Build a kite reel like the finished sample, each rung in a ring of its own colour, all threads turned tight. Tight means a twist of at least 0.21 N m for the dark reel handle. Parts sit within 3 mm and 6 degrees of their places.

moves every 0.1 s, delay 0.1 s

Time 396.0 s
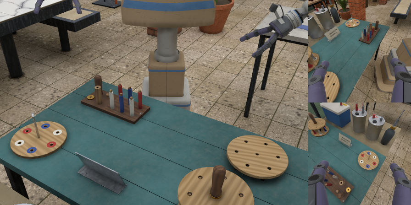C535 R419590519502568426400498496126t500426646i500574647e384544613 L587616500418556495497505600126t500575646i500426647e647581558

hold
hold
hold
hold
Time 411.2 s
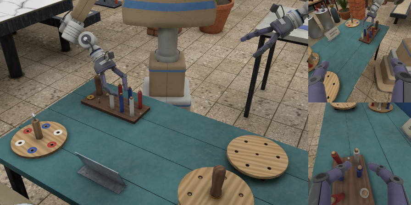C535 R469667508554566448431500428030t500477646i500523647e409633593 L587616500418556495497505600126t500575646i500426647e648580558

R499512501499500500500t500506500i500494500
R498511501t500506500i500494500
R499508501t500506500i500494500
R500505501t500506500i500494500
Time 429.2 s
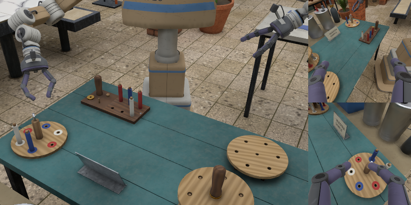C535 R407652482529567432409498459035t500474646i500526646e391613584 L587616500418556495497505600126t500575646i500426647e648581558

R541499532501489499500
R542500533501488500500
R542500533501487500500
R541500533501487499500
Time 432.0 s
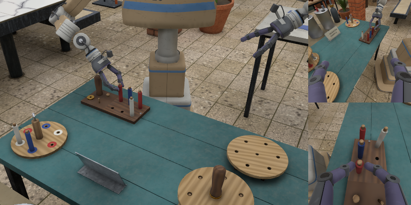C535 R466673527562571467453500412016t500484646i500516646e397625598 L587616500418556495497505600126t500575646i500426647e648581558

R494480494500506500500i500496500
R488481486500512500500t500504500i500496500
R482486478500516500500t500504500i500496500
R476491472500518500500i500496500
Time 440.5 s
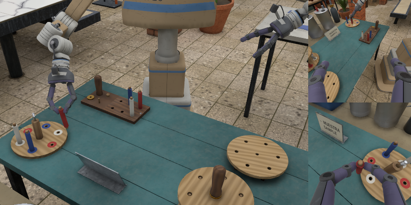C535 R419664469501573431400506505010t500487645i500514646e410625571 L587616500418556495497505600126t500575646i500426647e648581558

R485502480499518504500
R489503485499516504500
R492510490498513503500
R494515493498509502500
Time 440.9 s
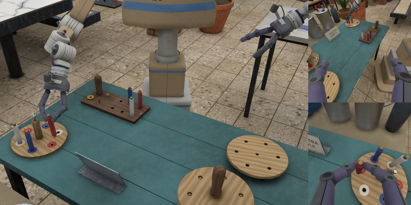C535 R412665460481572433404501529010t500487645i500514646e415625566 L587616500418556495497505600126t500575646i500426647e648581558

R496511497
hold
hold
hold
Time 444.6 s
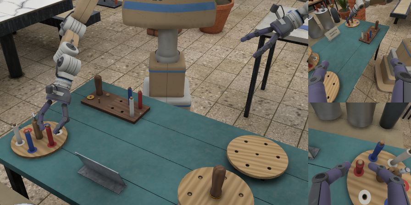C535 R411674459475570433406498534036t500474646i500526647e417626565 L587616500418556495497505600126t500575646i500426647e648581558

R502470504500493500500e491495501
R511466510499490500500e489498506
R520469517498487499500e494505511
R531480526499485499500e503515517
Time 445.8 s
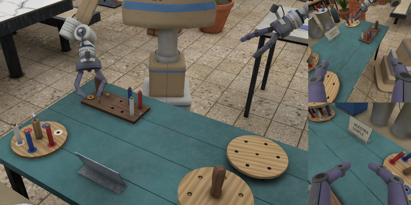C535 R451656488519565427403500475036t500474646i500526647e416636585 L587616500418556495497505600126t500575646i500426647e648581558

R544499534498482499500
R544500533498481499500
R543502533499481498500
R542502533499482498500
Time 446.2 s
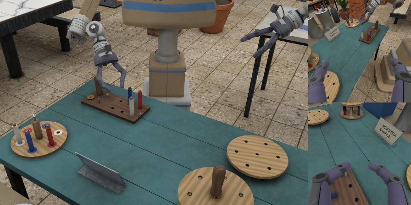C535 R470656502538563433413500450036t500474646i500526647e417639590 L587616500418556495497505600126t500575646i500426647e648581558

R539504531498483499500
R530511524498485499500
R520518516499488499500
R509522508500491499500e500502511
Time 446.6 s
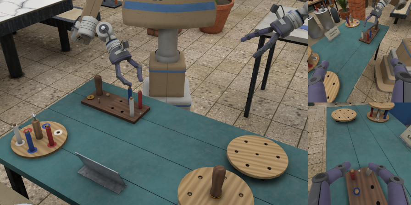C535 R486659513554561442427500432036t500474646i500526647e421642596 L587616500417556495497505600126t500575646i500426647e648581558

R501520503500495499500e497500508
R498511501499498499500
hold
R499499501500500500500
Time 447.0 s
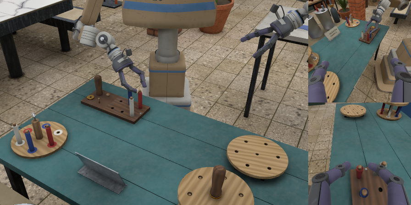C535 R487667515558560445432500427036t500474646i500526647e421642599 L587616500418556495497505600126t500575646i500426647e648581558

hold
hold
R499504501t500505500i500494500
R499510501
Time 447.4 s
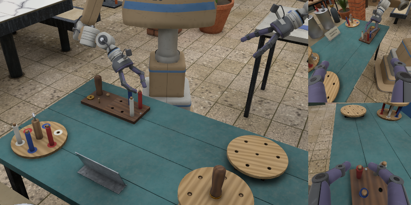C535 R487667514558560446432500427035t500474646i500525647e421642599 L587616500418556495497505600126t500575646i500426647e648581558

R499512501t500505500i500494500
R499510501t500505500i500494500
R499508501t500505500i500494500
R499506501t500505500i500494500
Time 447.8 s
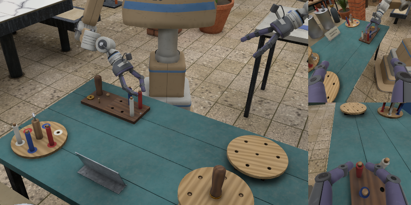C535 R487672514558560446432500427021t500481646i500518647e422643601 L587616500418556495497505600126t500575646i500426647e648581558

Rt500505500i500494500
R499500501t500505500i500494500
Rt500505498i500492497
R499498501t500513494i500479490
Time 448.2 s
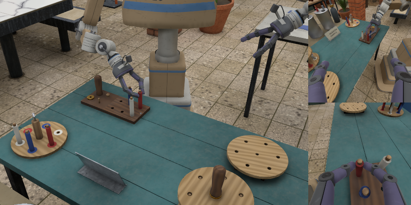C535 R487673514558560446432500427013t500485647i500514648e423643602 L587616500418556495497505600126t500575646i500426647e648581558

R499491501t500521489i500468481
R497484500t500522488i500467480
R487480496500504500500t500523488i500466480
R474480492500508500500
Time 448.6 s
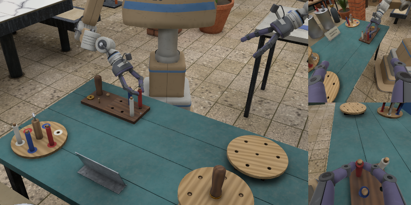C535 R486669514558560445431500428010t500486645i500513647e420642600 L587616500417556495497505600126t500575646i500426647e648581558

R462486488500510500500t500522489
R454492486500511500500
R450495484500511500500
R450495484499511500500
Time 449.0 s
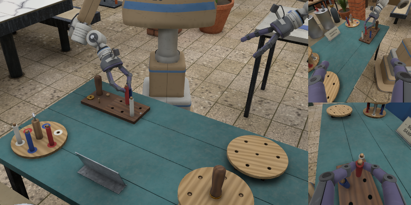C535 R469664508549561437421500439010t500486645i500513647e412638601 L587616500417556495497505600126t500575646i500426647e648581558

R451495484499511500500
R452496484500512500500
R452497484500512500500
R451497484500512500500
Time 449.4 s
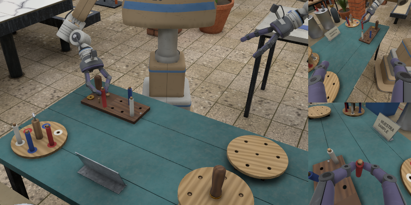C535 R448663501538560430412500453010t500486645i500513647e407634602 L587616500418556495497505600126t500575646i500426647e648581558

R450498484500512501500
R450498483500512501500
R451499484500512500500
R452499484499511500500
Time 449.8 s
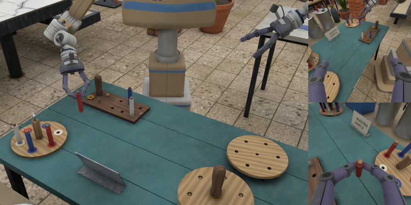C535 R426663493525561424405500469010t500486645i500513647e403631600 L587616500418556495497505600126t500575646i500426647e648581558

R452500484499511501500
R452501484500512501500
R452502484500512500500
R452502484500512500500
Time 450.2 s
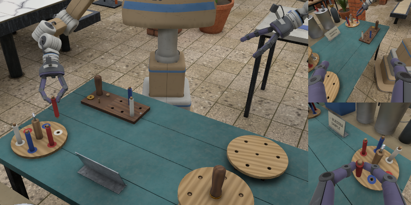C535 R404663486512560421401500485010t500486645i500513647e401628595 L587616500418556495497505600126t500575646i500426647e648581558

R454502485500512501500
R459504486500512501500
R472510491500509501500
R486515496500505501500
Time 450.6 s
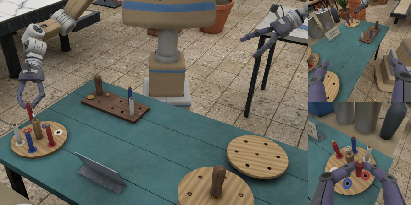C535 R385666479499560420400500502010t500486645i500513647e401626589 L587616500418556495497505600126t500575646i500426647e648581558

R496510499
R499503501500501500500
hold
hold
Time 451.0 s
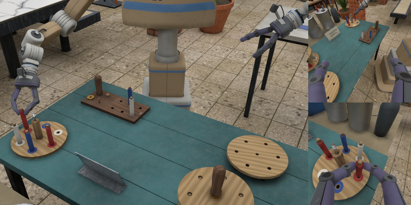C535 R382670478496560420400500505010t500486645i500513647e402627588 L587616500418556495497505600126t500575646i500426647e648581558

hold
hold
R502498501
hold
hold
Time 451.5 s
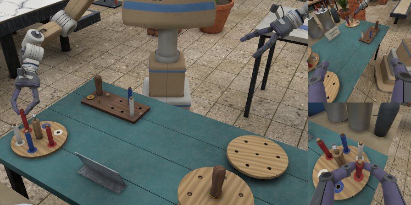C535 R383670478496560420400500505010t500486645i500513647e402627588 L587616500418556495497505600126t500575646i500426647e648581558

hold
R500499501
R500500501500500501500
R501502501500500502500
R501504501
R500504501
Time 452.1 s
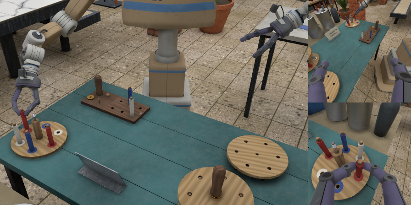C535 R383671478495561421400498505010t500486645i500513647e402628588 L587616500418556495497505600126t500575646i500426647e648581558

R500503501
R500504502
R500505502
R501504501
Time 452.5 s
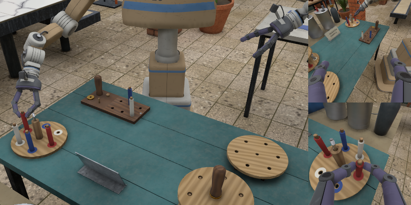C535 R383674478495561421400498505010t500486645i500513647e403628588 L587616500418556495497505600126t500575646i500426647e648581558

R500502501
hold
hold
R500500501
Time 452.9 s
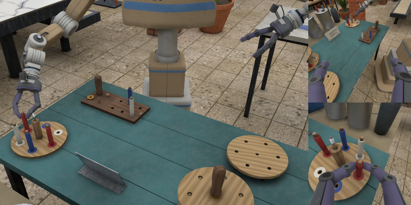C535 R383674478495560420400498505010t500486645i500513647e403628588 L587616500418556495497505600126t500575646i500426647e648581558

Rt500519491i500470483
Rt500508497i500486495
Rt500499500i500501500
Rt500497500i500503500
Rt500496500i500504500
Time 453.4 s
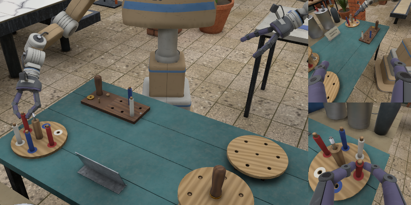C535 R383674478495560420400498505013t500485646i500514647e403628588 L587616500418556495497505600126t500575646i500426647e648581558

Rt500488500i500512499
hold
Rt500494500i500508500
Ri500503500
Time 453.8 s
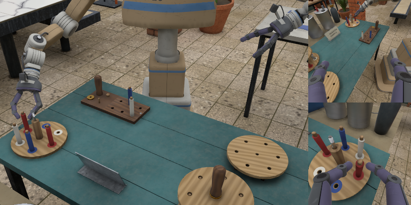C535 R383675478495560421400498505035t500474646i500524646e403628588 L587616500418556495497505600126t500575646i500426647e648581558

R500488501500499500500
R501474501500498500500
R505462502500497500500
R511454504500496500500e487487500
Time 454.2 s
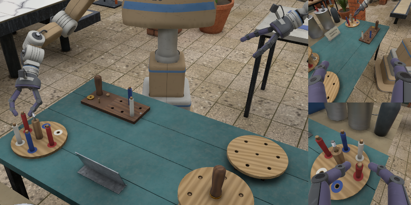C535 R383667478496560420400498503036t500474646i500526646e401626588 L587616500418556495497505600126t500575646i500426647e648581558

R524462508500494499500
R538476511500493499500
R547487513500493499500
R550493513500493499500
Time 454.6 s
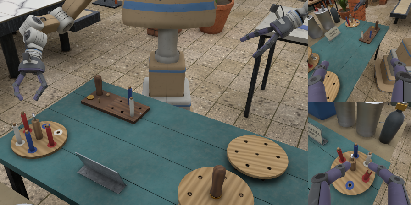C535 R395654482503561420400498495036t500474646i500526646e399626591 L587616500418556495497505600126t500575646i500426647e648581558

R551496513500493500500
R552497514500494500500
R551497514500494499500
R550498514500494499500
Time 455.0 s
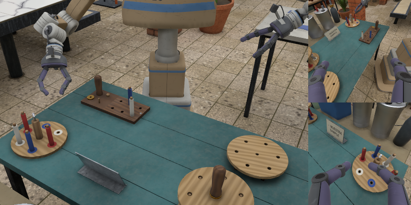C535 R418653487510561421401498486036t500474646i500526646e404631594 L587616500418556495497505600126t500575646i500426647e648581558

R550500514500493499500
R551501514500493499500
R550501513500493500500
R550502513500493500500
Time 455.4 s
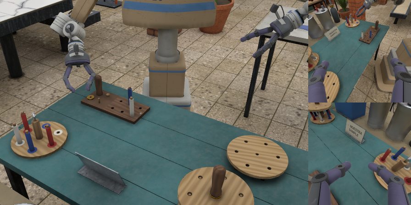C535 R440653492518561422403499477036t500474646i500526646e411636594 L587616500418556495497505600126t500575646i500426647e648581558

R550502514500493499500e517510497
R551503514500493499500
R550504514500493499500
R548505513500493499500
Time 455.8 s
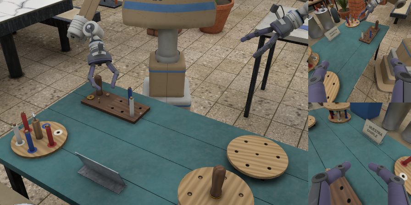C535 R463655498526560425406499467036t500474646i500526646e420641593 L587616500418556495497505600126t500575646i500426647e648581558

R542511512500493499500
R530518509500494500500
R517522506499495500500
R505522503
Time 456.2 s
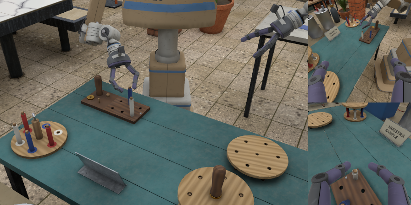C535 R480661502533561428409500458036t500474646i500526646e429645599 L587616500418556495497505600126t500575646i500426647e648581558

R499515501
R498505501
hold
hold
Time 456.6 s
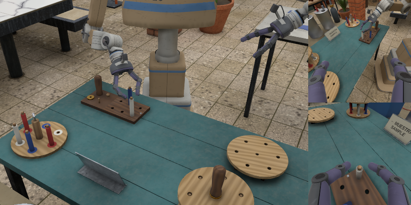C535 R480666502534560428410500457036t500474646i500526646e430646602 L587616500418556495497505600126t500575646i500426647e648581558

R499499501
Rt500503500i500497500
R499504501500499500500t500504500i500495500
R499510501t500504500
R499512501t500504500i500495500
